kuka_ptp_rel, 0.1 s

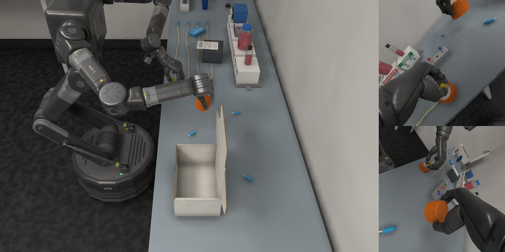R joints 70 53 -60 71 114 -78 -90, 544 -299 130, 24 11 -96, -11 99 9, 55, tips 15 12 124, 24 83 125, 6 81 125, -10 43 56, -22 42 51. L joints 90 8 -109 109 -140 75 -80, 410 -79 53, 2 -1 -100, -97 25 -3, 11, tips 15 -34 124, 24 -58 126, 6 -62 125, -10 -43 56, -22 -42 51. Torso joints 286. Base. Camera 476 -1303 1018, 1 69 -72, 100 0 0

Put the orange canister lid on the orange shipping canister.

R: PTP_REL {A1 -0.91, A2 -0.42, A3 -0.43, A4 4.09, A5 -0.31, A6 0.87, A7 -0.86}
R: GRIP(39.8)
L: PTP_REL {A1 1.05, A2 0.89, A3 0.67, A4 1.14, A5 1.06, A6 0.34, A7 -0.44}
L: GRIP(18.9)
L: SET_ring({ring_x 0.0, ring_y 0.3, ring_z 1.9})
L: SET_little({little_x 0.1, little_y 0.3, little_z 2.2})
